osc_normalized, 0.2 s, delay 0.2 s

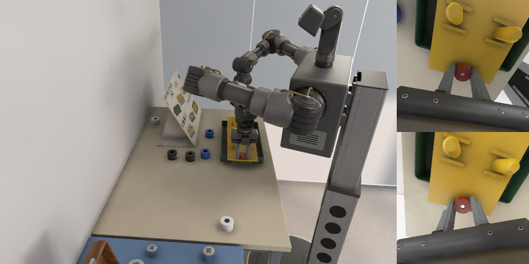R 440 -316 62, 0 0 -100, 65 76 0, 30. L 306 44 62, 0 0 -100, -91 -42 0, 31. Base. Camera -10 1181 838, 37 -79 -49, -90 -43 0

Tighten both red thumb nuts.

[0.000, 0.000, 0.006, 0.000, 0.000, -0.630, 0.98, 0.000, 0.000, 0.000, -0.006, 0.002, -0.627, 0.98, 0.000, 0.000, 0.000]
